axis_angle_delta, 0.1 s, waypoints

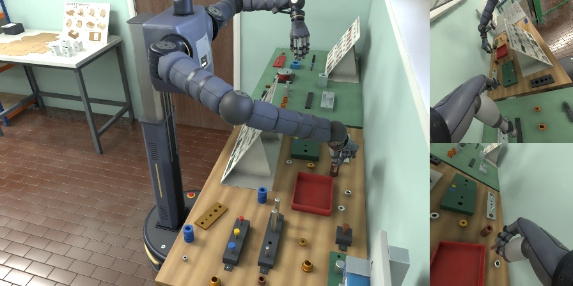R 648 -164 917, 2 7 -100, 41 91 7, 0, tips 15 39 124, 23 57 125, 6 52 125, -10 42 57, -22 41 52. L 418 400 1093, 0 0 -100, -33 94 0, 96, tips 15 12 123, 21 -106 124, 4 -106 125, -13 -107 122, -28 -104 102. Base. Camera 563 -1204 1672, -27 78 -56, 95 30 -4

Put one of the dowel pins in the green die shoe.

right position: -1.4 10.1 0.1; rotation: -0.03 -0.04 1.00 9.4; gripper: 0.0; thumb: 0.1 0.6 -0.2; index: -0.1 -0.4 -0.1; middle: 0.0 -0.1 -0.1; ring: 0.0 0.0 0.0; little: 0.1 -0.1 0.0
left position: 0.0 0.0 0.0
base: 0.0 0.0 0.0
